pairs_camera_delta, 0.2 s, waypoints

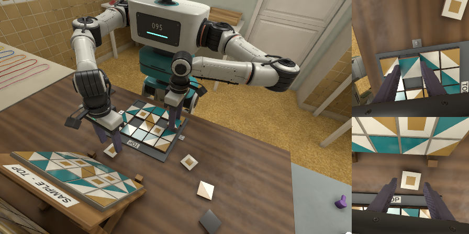R -233 96 585, -9 70 71, -86 -42 30, 62. L -5 17 682, -9 70 71, -42 62 -66, 47. Base. Camera 555, 9 -70 -71

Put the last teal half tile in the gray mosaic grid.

R: position x=+0 y=+0 z=-1 rotation rx=-0.2 ry=+0.0 rz=+0.1 | L: position x=+0 y=-1 z=-1 rotation rx=-0.1 ry=+0.2 rz=-0.1 grip=-10 | base forward=+0 left=+0 turn_left=+0.0
